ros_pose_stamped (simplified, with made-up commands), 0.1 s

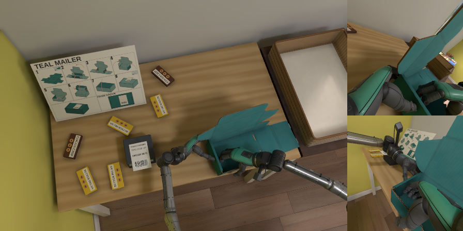R 514 202 849, -24 35 -90, 71 70 8, 64, tips 15 8 124, 24 89 125, 4 85 125, -13 86 122, -27 88 109. L 592 263 872, -23 -89 -39, -97 19 15, 87, tips 15 -3 126, 22 -105 125, 4 -104 126, -13 -104 122, -28 -103 103. Base. Camera 252 442 2121, 37 -2 -93, -5 -100 0
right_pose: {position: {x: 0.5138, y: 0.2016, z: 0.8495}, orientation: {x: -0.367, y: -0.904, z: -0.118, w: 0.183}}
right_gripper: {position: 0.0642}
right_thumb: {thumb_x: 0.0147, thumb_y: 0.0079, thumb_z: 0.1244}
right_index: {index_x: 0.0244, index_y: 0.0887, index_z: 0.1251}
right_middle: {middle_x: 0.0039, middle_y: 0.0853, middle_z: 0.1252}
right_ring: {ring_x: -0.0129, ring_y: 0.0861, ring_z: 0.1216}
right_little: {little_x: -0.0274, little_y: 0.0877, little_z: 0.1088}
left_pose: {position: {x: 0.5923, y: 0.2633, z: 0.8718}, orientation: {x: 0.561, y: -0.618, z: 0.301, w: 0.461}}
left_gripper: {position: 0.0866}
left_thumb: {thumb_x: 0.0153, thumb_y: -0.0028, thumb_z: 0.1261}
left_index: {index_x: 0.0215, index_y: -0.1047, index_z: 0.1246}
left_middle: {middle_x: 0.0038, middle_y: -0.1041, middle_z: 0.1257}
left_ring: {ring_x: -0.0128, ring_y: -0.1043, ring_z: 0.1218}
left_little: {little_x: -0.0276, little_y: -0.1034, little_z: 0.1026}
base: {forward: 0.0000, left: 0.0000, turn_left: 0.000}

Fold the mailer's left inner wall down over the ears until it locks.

right_pose: {position: {x: 0.5124, y: 0.2029, z: 0.8490}, orientation: {x: -0.365, y: -0.905, z: -0.118, w: 0.184}}
right_gripper: {position: 0.0640}
right_thumb: {thumb_x: 0.0147, thumb_y: 0.0080, thumb_z: 0.1244}
right_index: {index_x: 0.0243, index_y: 0.0882, index_z: 0.1259}
right_middle: {middle_x: 0.0040, middle_y: 0.0856, middle_z: 0.1252}
right_ring: {ring_x: -0.0128, ring_y: 0.0863, ring_z: 0.1216}
right_little: {little_x: -0.0273, little_y: 0.0877, little_z: 0.1088}
left_pose: {position: {x: 0.5950, y: 0.2614, z: 0.8815}, orientation: {x: 0.601, y: -0.575, z: 0.254, w: 0.493}}
left_gripper: {position: 0.0840}
left_thumb: {thumb_x: 0.0192, thumb_y: -0.0027, thumb_z: 0.1260}
left_index: {index_x: 0.0205, index_y: -0.0997, index_z: 0.1256}
left_middle: {middle_x: 0.0038, middle_y: -0.1021, middle_z: 0.1257}
left_ring: {ring_x: -0.0128, ring_y: -0.1023, ring_z: 0.1218}
left_little: {little_x: -0.0276, little_y: -0.1004, little_z: 0.1045}
